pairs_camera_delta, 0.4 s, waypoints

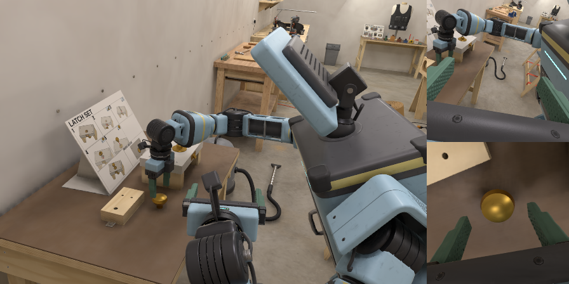R -182 157 1184, -8 91 41, 39 -35 85, 76. L 24 97 659, 9 -30 95, 99 8 -7, 110. Camera 724, 7 -91 -41

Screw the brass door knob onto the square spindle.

R: position x=-3 y=+45 z=+19 rotation rx=+0.0 ry=+0.0 rz=+0.0 | L: position x=+0 y=+0 z=+0 rotation rx=+0.0 ry=-0.1 rz=-0.1
